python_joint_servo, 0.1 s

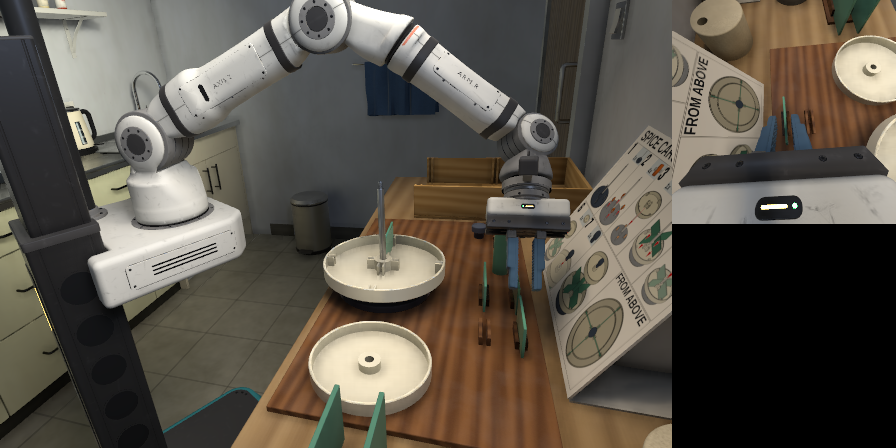R joints 56 59 70 -45 63 -62, 315 -630 100, -54 -32 -78, -51 86 0, 20. Torso joints 528. Base. Camera -226 -860 428, 60 71 -38, 74 -67 -8
arm.servo_j([0.979, 1.023, 1.221, -0.781, 1.099, -1.074])
arm.gripper.move(0.020)
torso.move(0.528)
base.move(0.000, 0.000, 0.000)

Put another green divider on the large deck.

arm.servo_j([0.987, 1.047, 1.223, -0.794, 1.076, -1.058])
